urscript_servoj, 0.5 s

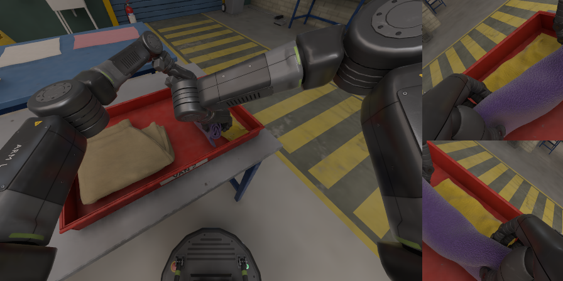R joints 119 5 -114 100 79 -89 145, 497 -3 82, 11 10 -99, 66 -75 0, 27, tips 15 26 124, 21 68 126, 4 68 125, -13 63 122, -28 65 109. L joints 96 14 -85 33 120 -75 -54, 658 89 79, -15 -5 -99, -32 95 0, 26, tips 15 -29 125, 21 -71 125, 4 -68 126, -12 -64 121, -27 -66 109. Torso joints 205. Base. Head 0 46. Camera 140 1 480, 59 0 -80, 0 -100 0
servoj([2.0843, 0.0799, -1.9925, 1.7449, 1.3743, -1.5557, 2.5376]) # right
rq_move(184) # right
set_thumb([0.015, 0.026, 0.124]) # right
set_index([0.021, 0.068, 0.126]) # right
set_middle([0.004, 0.068, 0.125]) # right
set_ring([-0.013, 0.063, 0.122]) # right
set_little([-0.028, 0.065, 0.109]) # right
servoj([1.6690, 0.2372, -1.4836, 0.5712, 2.0903, -1.3063, -0.9373]) # left
rq_move(186) # left
set_thumb([0.015, -0.029, 0.125]) # left
set_index([0.021, -0.071, 0.125]) # left
set_middle([0.004, -0.068, 0.126]) # left
set_ring([-0.012, -0.064, 0.121]) # left
set_little([-0.027, -0.066, 0.109]) # left
set_torso([0.205])
set_base([0.000, 0.000, 0.0000])
set_head([-0.0010, 0.7985])

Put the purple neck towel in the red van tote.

servoj([2.0660, 0.0541, -2.0216, 1.7408, 1.3634, -1.5327, 2.5697]) # right
rq_move(188) # right
set_thumb([0.015, 0.027, 0.124]) # right
set_index([0.021, 0.068, 0.125]) # right
set_middle([0.004, 0.069, 0.125]) # right
servoj([1.6395, 0.2597, -1.4803, 0.6045, 2.0805, -1.2819, -0.9420]) # left
rq_move(191) # left
set_thumb([0.015, -0.030, 0.125]) # left
set_index([0.021, -0.070, 0.125]) # left
set_middle([0.004, -0.068, 0.125]) # left
set_base([0.000, 0.000, -0.0001])
